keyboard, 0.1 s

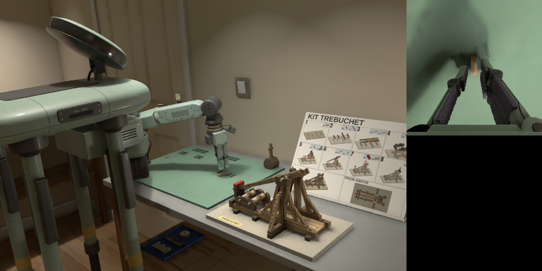R 28 570 1543, 9 99 5, 40 0 -92, 23. Base. Camera 1454, -2 28 96, 100 8 0

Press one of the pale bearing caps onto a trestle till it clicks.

> f9 s1
